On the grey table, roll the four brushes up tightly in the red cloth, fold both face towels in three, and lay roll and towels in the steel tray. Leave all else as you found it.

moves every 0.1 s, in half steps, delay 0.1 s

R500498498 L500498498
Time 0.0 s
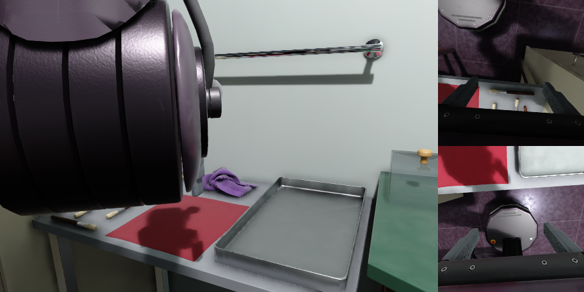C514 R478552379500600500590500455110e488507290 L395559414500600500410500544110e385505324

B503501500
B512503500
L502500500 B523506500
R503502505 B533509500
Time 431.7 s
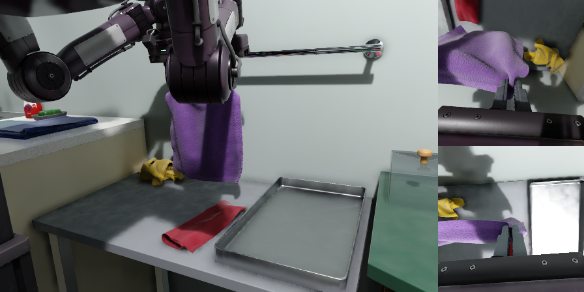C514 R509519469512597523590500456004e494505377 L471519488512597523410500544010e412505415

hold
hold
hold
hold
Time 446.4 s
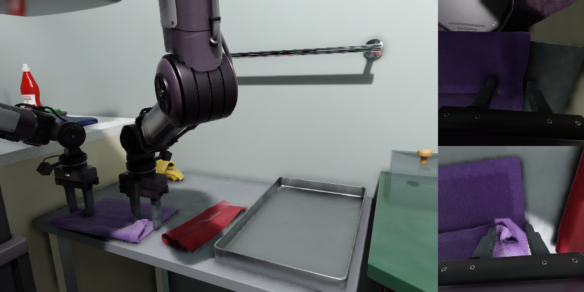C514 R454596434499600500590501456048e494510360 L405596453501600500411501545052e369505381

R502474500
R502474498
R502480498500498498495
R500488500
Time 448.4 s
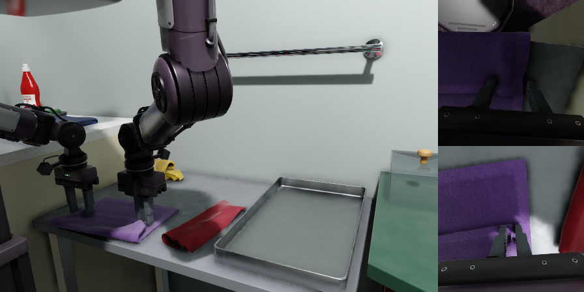C514 R452596435500600500590500456014e492509362 L405596453501600500411501545052e369505381

hold
R500502498502500500497
hold
R501502496500500498497
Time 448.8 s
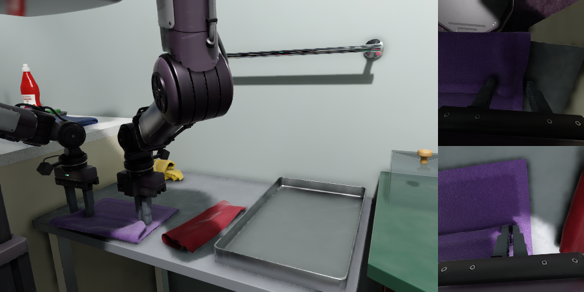C514 R452596436500600500590500456006e492509362 L405596453501600500411501545052e369505381

hold
R502500498500500500500
hold
R503502497
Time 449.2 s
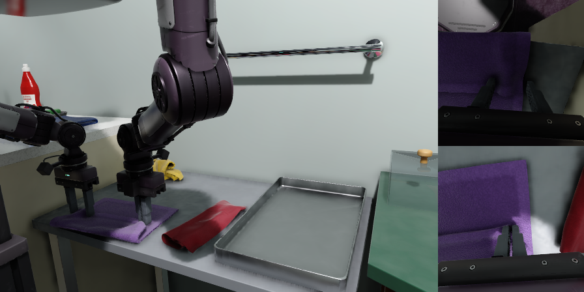C514 R452596436500600500590500455004e492509362 L405596453501600500411501545052e369505381

R505502497500500500505
R509502496
R514502497
R518502496
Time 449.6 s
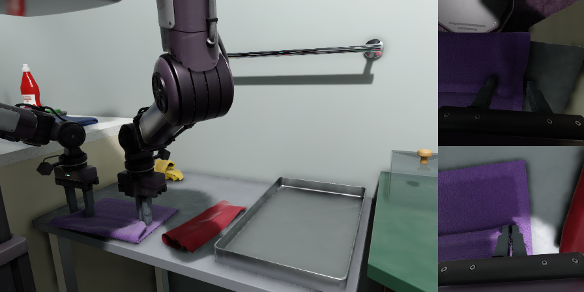C514 R453596435500600501590501456004e493509361 L405596453501600500411501545053e369505381

R520502498
R524504497
R526502496
R526502496
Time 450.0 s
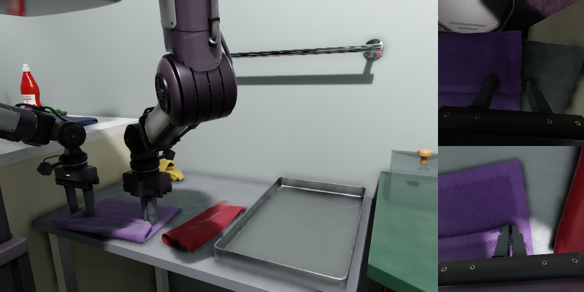C514 R455596436499600501590501456004e494509361 L406596453501600500411501545053e369505381

R526504496
hold
R512502497
hold
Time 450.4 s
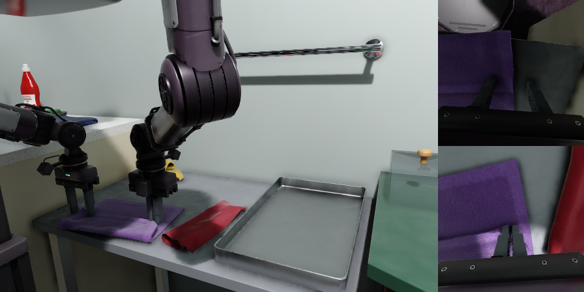C514 R459596436499600501590501456004e495510359 L406596453501600500411501545053e369505381

hold
R505494497
R503488497499500496500
R504484499
R504480501
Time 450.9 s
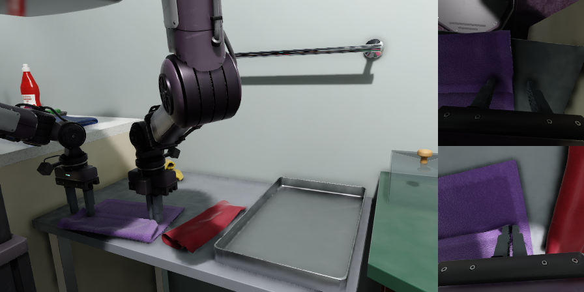C514 R459595435500600500590500456004e495510359 L406596453501600500411501545053e369505381

R506480501
R509482502
R511482506
R515482505
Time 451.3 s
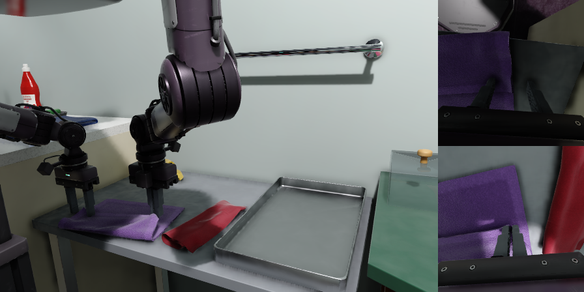C514 R460591436501600500590500456004e495510358 L406596453501600500411501545053e369505381

R511488504
hold
hold
R507496494500500498526 L496498499501498504497
R508494492 L496496499
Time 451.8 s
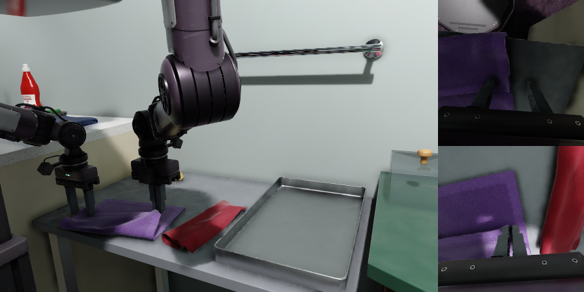C514 R461589437500600500590500456004e495510358 L406596453502600500411502545053e369505381

R510492492 L498492498501500504500
R509492494498500500540 L500488498501500504495
R507492494498500500537 L500482498503500503495
R505492497500500500500 L502474498
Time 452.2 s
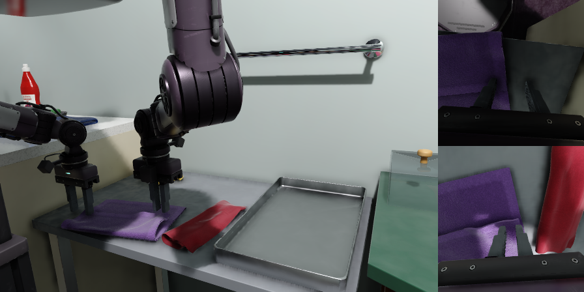C514 R463588436501600499590499455023e495510356 L405595453499600500410499544047e369505381

R507492494 L500468498500500500500
R505488495 L502464500
R504478499 L512458510
R501466506 L521452522
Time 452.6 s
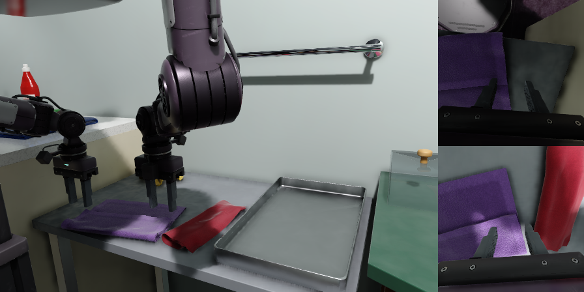C514 R464586435501600499590499455046e495510355 L405589453499600501410499544046e370505378

R498460511 L528454533
R499462515 L530462536
R501472516 L527472531
R502482520 L522482524
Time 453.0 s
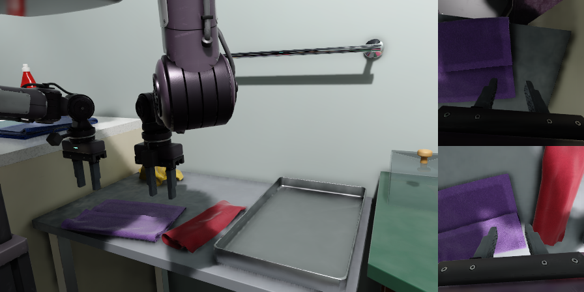C514 R464579438501600499589499455046e493510355 L411579460499600501410499544046e378507380

R505488523 L516488519
R506490527 L514490517
R509494531 L511494514
R509496533 L511496512
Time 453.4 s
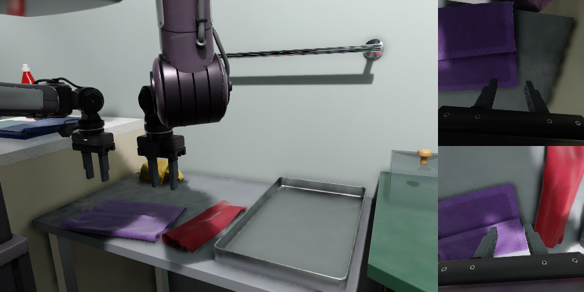C514 R465576443501600499590499456046e491510359 L415576465499600500410499544046e382509384

R507496521
hold
L500498498
hold
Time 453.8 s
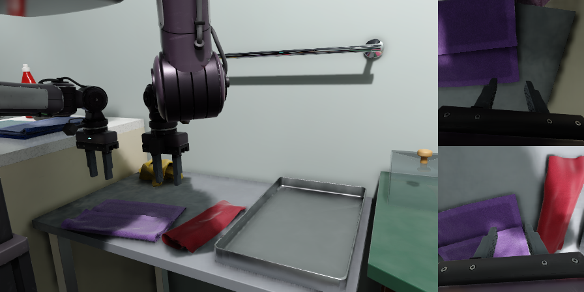C514 R466575448501600499589499455046e491509364 L416576467499600500410499544046e383509386

R499500496500498500495 L502498498500502500495
R500500498500486500500 L503500495500512500500
R499500496502472500500 L503500495500524500500
R499500496502464500500 L503500495500528500495
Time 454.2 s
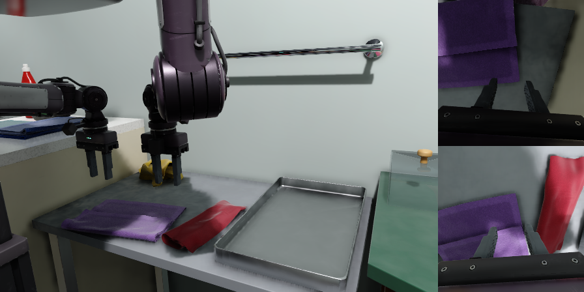C514 R466575448501600499591499459046e491509364 L416576467499600500412499547043e383509386

R497500495500464502495 L503498495500528500495
R499500496500464502500 L503500493500528500495
R499502496500464500495 L503500493500528500495
R499502496500464500500 L503500493500530500495
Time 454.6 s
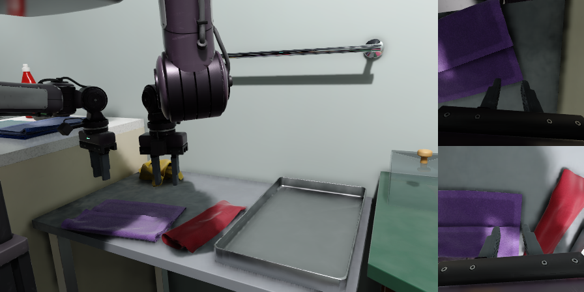C514 R465576447500600500599500486036e492509364 L417576466499600500424499565033e382509387

R497502495500464500495 L503502493500530500495
R497504495500464500500 L503502493500528500495
R497504495500466500495 L502502491500528500495
R499504496500466500500 L500502492500528498495
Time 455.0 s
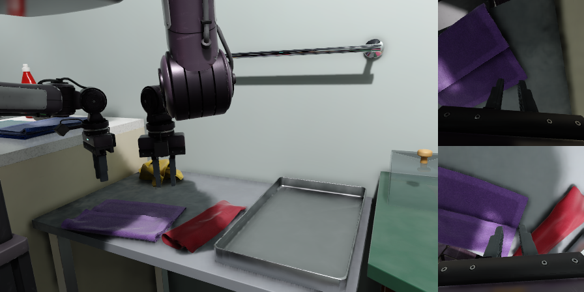C514 R465577447501600500599499514026e493508366 L417577465499600501440499580023e381509388

R497504497500464502495 L500502492500528498495
R497504497500464502500 L502502491500528500495
R497504497500464500496e512494518 L504504491500530500496
R497504497500466500500 L502506491498528500500
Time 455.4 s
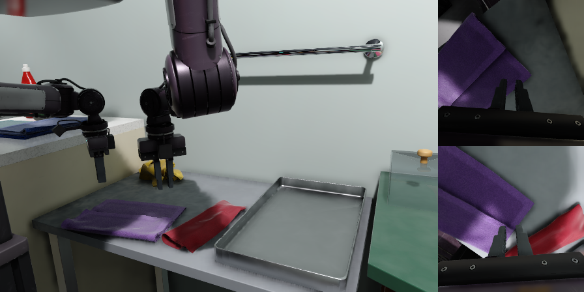C514 R464578447500600500592500539016e495508367 L417578464500600501459499591013e379509389

R497508497498466502500 L502506491496528501500
R497512495498466502500 L502508489496528501500
R495512495498466502500 L501512487498526498500
R495514495497466503500 L501514485498526498500
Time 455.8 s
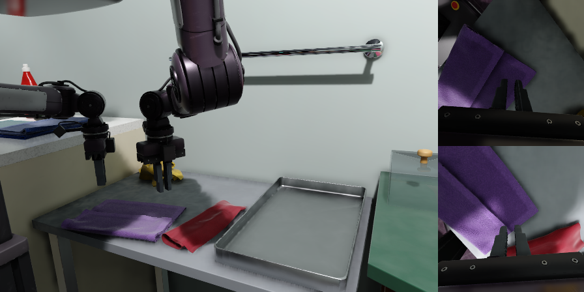C514 R463579446499600500580501560012e497507371 L418579462500600499478501598012e378509391

R495516497496466501500 L501516485498526500500
R495518497498466502500 L501518485496528501500
R497518497498466502500 L499520488496528501500
R499518496498466502500 L501520487498526498500
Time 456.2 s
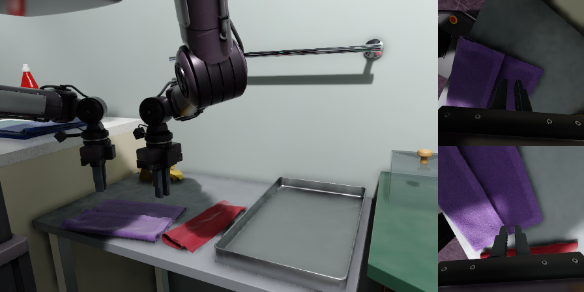C514 R462584446498600497559504580012e499505376 L418583460499600496501504600012e374509394

R497518497498466502500 L499518488498526500500
R497518497498466502500 L500518492496528501500
R497516497498470500500 L501516496498526498500
R500516498498482500500 L501516496498516498500
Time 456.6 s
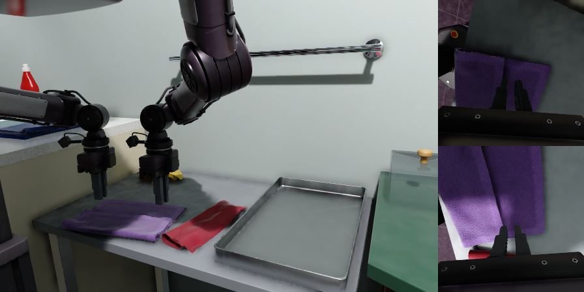C514 R461588445498600495536506593012e500503380 L418588458498600494522506597012e371508398

R502516498 L501516496
R502516498 L500516498
R502514498500500500500 L502514498
R502514498498500500500 L502514498
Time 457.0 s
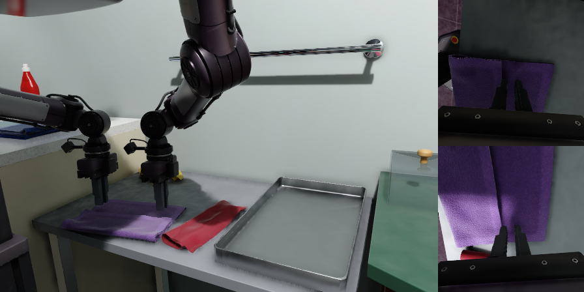C514 R461592446498600493529507596012e500501383 L418592457498600493529507596012e369507401

R500516498 L500516498498500502500
R500516498 L500516500
R502514498 L502514498
R502508498 L500508498
